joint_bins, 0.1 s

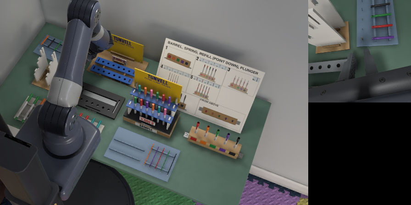R joints -7 59 92 58 49 40, 466 193 80, -11 63 -77, 99 17 -1, 20. Torso joints 572. Base. Camera -488 -543 1689, 48 17 -86, 41 -91 4

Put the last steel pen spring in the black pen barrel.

125 133 122 127 128 130 46 128 128 128 128
